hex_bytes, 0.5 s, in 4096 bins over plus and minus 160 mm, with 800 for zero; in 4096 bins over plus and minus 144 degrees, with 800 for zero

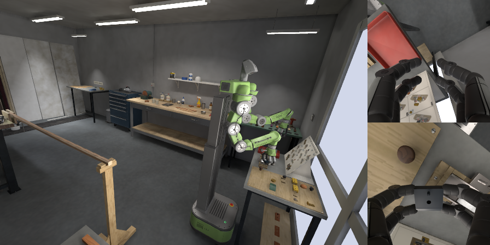R 783 719 1218, 0 100 0, -5 0 100, 37, tips 18 -26 131, 18 27 130, -18 27 130, -18 -26 130. L 1081 591 1581, 0 100 0, 89 1 46, 26, tips 18 21 146, 18 -21 147, -18 -21 147, -18 21 147. Base. Camera 766, 3 32 95, 100 -8 0

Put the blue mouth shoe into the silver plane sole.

7E09B97F27FD8005D4D2B800800800800800800800800800800800800800800800800800800CC2800800800800800800800800800800800800800800800
